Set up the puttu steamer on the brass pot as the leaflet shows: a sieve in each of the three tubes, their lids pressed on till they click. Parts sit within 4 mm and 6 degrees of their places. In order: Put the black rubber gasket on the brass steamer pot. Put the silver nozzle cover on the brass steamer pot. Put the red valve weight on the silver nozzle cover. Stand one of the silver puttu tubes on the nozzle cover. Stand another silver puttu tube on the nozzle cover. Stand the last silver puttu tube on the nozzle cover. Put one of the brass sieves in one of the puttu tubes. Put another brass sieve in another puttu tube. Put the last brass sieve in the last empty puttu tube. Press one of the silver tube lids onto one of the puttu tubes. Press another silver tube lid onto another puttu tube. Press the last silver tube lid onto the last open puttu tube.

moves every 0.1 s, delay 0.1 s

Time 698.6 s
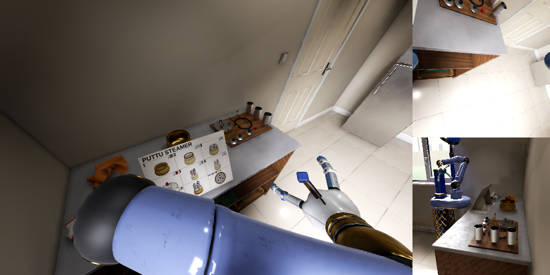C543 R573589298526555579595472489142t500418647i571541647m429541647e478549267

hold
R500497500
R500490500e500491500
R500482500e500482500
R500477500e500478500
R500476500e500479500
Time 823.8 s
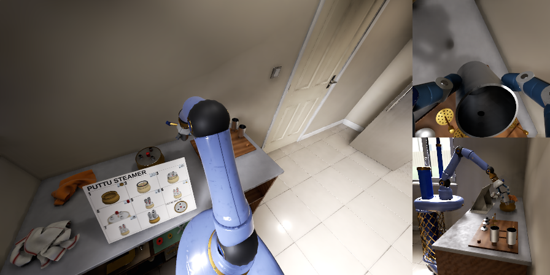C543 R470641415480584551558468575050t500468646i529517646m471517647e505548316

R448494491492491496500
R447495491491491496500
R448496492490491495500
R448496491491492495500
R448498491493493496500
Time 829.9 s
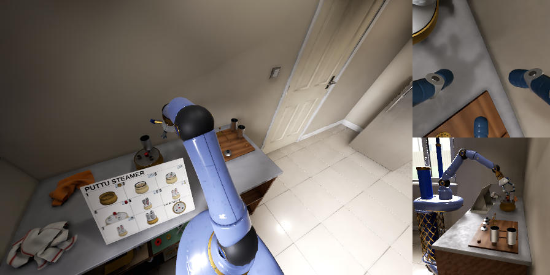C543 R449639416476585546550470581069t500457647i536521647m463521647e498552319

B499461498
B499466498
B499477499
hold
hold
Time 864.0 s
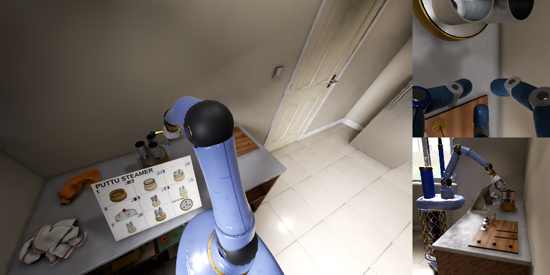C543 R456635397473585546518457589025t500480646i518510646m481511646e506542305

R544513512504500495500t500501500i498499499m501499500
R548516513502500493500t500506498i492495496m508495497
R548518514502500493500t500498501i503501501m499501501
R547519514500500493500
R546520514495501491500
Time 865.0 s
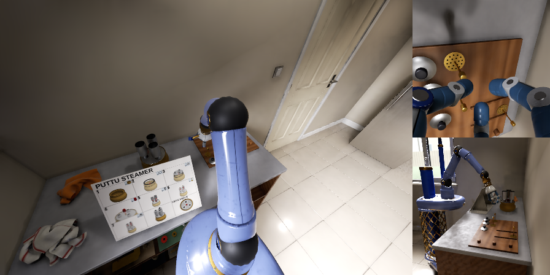C543 R503655410493592539507461592022t500481647i516509646m484510646e516548321

R509519503
R504513501
hold
hold
hold
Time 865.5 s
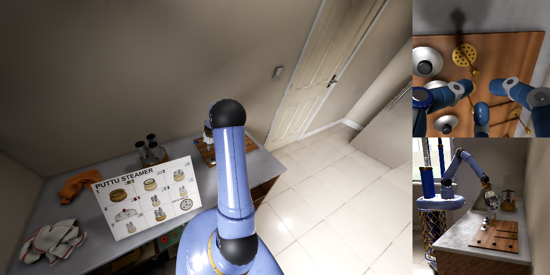C543 R509664412495593536506464593022t500481647i517509646m484510646e518553327

hold
R499507503495500499500
R498514505491500499500
R498517507490500499500
R499517505492500499500
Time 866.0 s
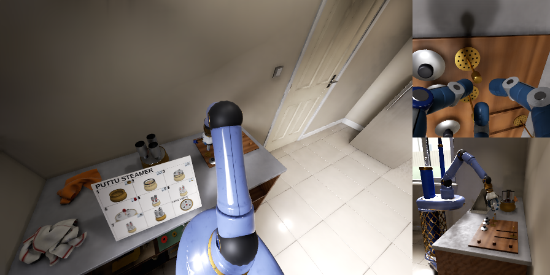C543 R508668413496596528505472596022t500481647i517509646m484510646e517556330

R499517503495500499500
R500515501t500503500i498499501m501499501
R500509500t500505500i496498501m503498501
Rt500505500i496498500
R500500500500499500500t500505500i494497500m505497500
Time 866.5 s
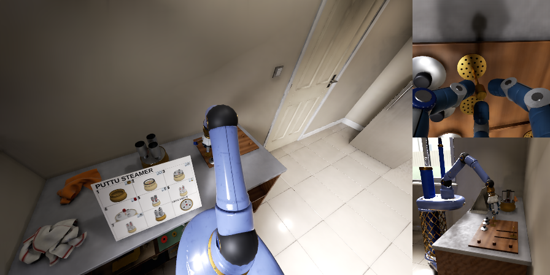C543 R508675414497598522505479598017t500485647i515508647m485509647e515562337

R500499501500498500500t500505500i494497500m505497500
Rt500505500m505497500
R500500500500498500500t500502499i497498498m503498498
Rt500505497i493496495m507496495
R500500500500499500500t500507495i490494493m510494493
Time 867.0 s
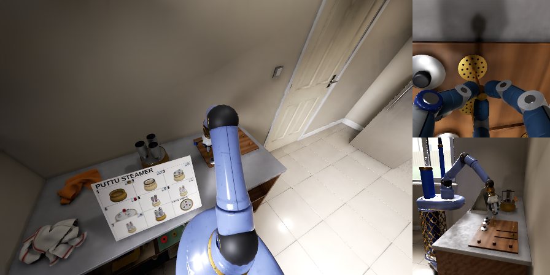C543 R508675414497598522502479598010t500488647i511506648m488507648e516563337

R500499499500499500500t500507496m509495495
R500498499500498500500i491495495
R500492500
R500484500
R500477500
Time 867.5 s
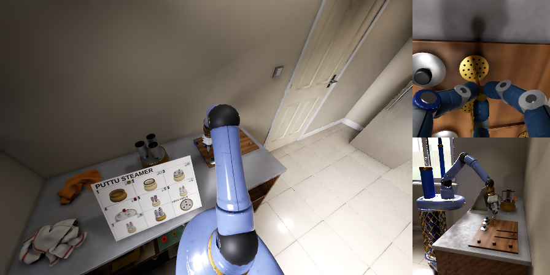C543 R508673414496598521500479598009t500488646i510506647m489506646e517562336

R501476500
R501485500
hold
hold
hold
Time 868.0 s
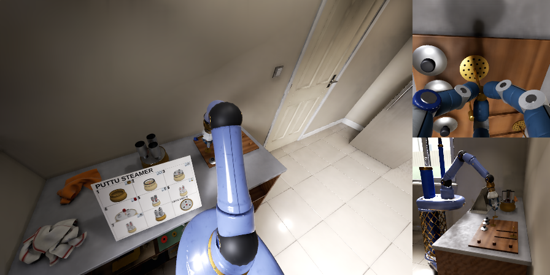C543 R508665414496598521500479598009t500488646i510506647m489506647e517558333

R496493499501500500500
R491485499502499501500
R481479497506498501500
R472476496510497502500
R467474494513496503500
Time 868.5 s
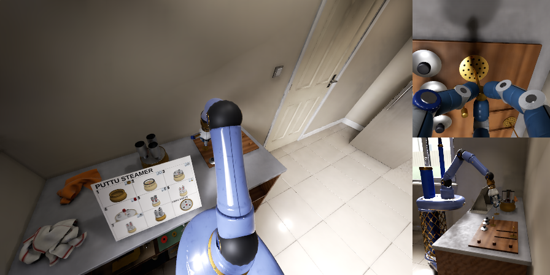C543 R502658413495596528498472596009t500488646i510506647m489506647e516555329

R466475494515496504500
R469478495514496505500
R474481496512496504500
R479485497509497503500
R479486497506497503500
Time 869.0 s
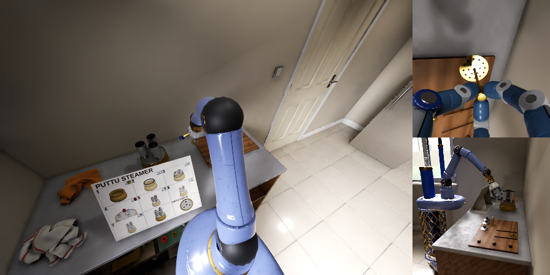C543 R486646412486586549494450586009t500488646i510505647m489506647e513546317

R472481497504495502500
R464475496502494502500
R458472495501493502500
R457471496501493501500
R456472496500493500500
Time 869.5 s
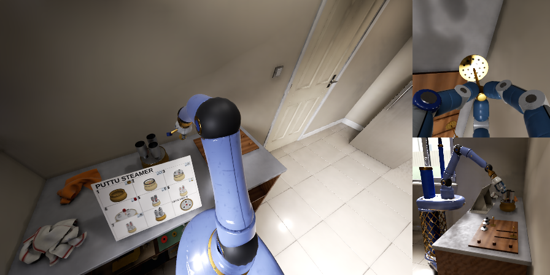C543 R467634410477582552488445582009t500488646i510505647m489506647e510544311

R454473496498492500500
R454474496493492498500
R453476497489493496500
R452479498487494493500
R453484498486494492500
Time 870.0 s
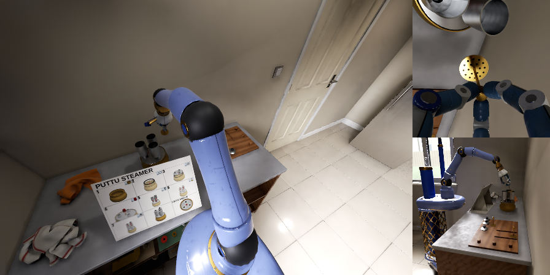C543 R442620408475589539474456586009t500488646i510505647m489506647e502547314

R455491497488495493500
R461499497491497495500
R473507498495498497500
R485511499
R495507500
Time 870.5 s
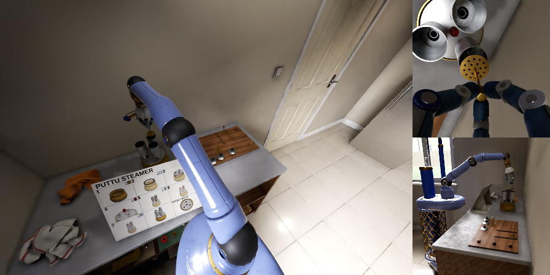C543 R423619405483596521465474590008t500488646i510505647m489506647e484568328

hold
hold
Ri491497496
R500500501
R499505501499500499500
R499511502498500497500t500505497i493497496m507496496
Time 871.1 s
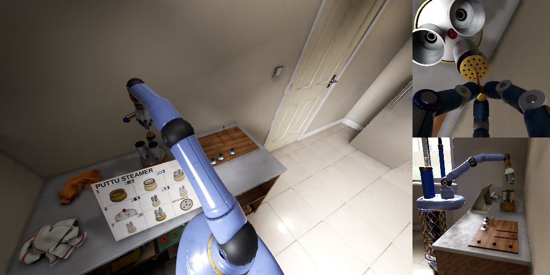C543 R422620406483596522465474590009t500489646i510506647m489506647e483570328

R499516502497500497500t500504498i494498497m506496497
R499518502497500498500
R499524502497500498500
R498530503497500497500
R498528503497500497500
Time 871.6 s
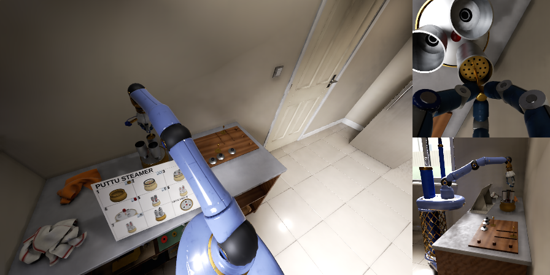C543 R421630406487598517464480591009t500488646i511506647m488506647e479578332

R499522502
R499516501499500499500
R500512500
R499507500
hold
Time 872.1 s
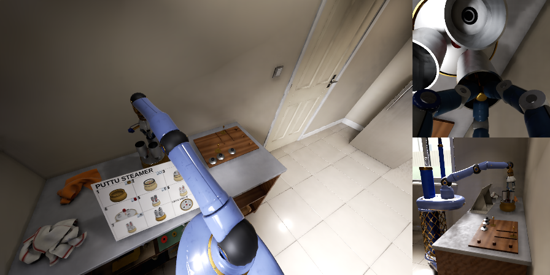C543 R421641407491599513463484592009t500488646i510506647m488506647e477586335

hold
hold
R501500500499500500500t500503499i495498498m505498498
Rt500501499i498499499m502499499
Rt500499500i501500500m499500500
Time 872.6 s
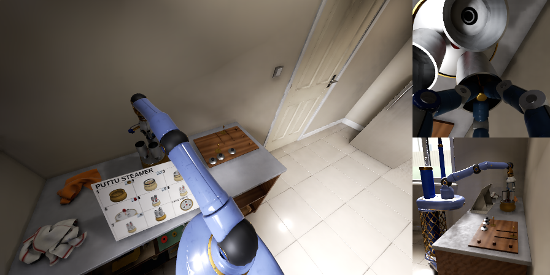C543 R421642407491599513463485592009t500488646i511506647m488506647e477586335

Rt500499500i501501500m499501500
Rt500498500i502501500m498501500
hold
R500498500
R500491500
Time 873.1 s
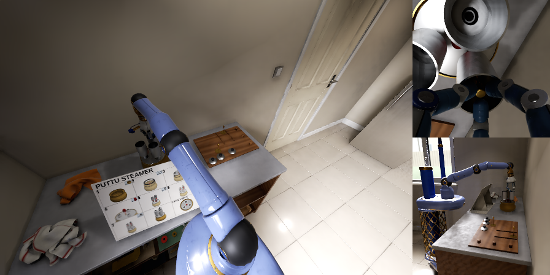C543 R421642407491599512463485592013t500486646i513507647m487507647e477587335

R503484501501500500500t500498500i502501500m498501500
R513486502502501501500t500496500i503502500m497502500
R523491502504502503500
R532495502507503505500i502502500
R538499503511504507500
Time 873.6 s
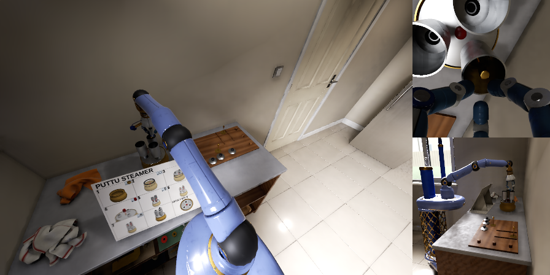C543 R426636408489598516465481592020t500482646i515508647m484509647e482576333

R542502503513505508500
R543504502514505509500
R541506502514505508500
R536506502511505506500
R530506503508505505500
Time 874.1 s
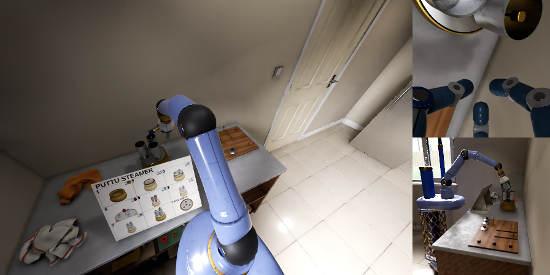C543 R447637411477589540477455586022t500481646i516510647m483509647e499552320

R527506503506505503500
R531507504504505502500
R540509505502507501500
R549512507501509500500
R552513507500510499500
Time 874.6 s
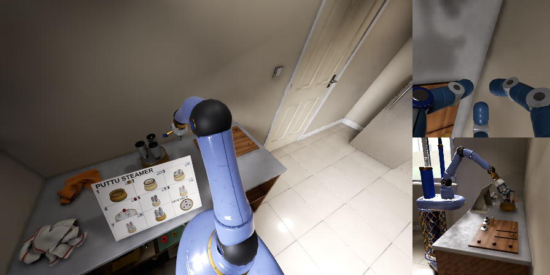C543 R465641413477582552489445583022t500481646i516510647m483509647e507547316

R553514507499510499500
R553514507499510499500
R553515507496510498500
R552515508492510497500
R551516509488510496500
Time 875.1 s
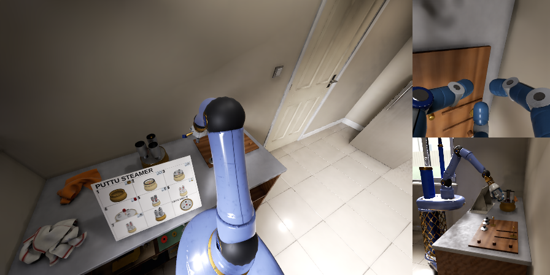C543 R494649417488584553504447585022t500481646i516510647m483509647e515547319

R551518509486509496500
R549518508486508497500
R543519507489506499500
R533518506494504499500
R521516503497503499500
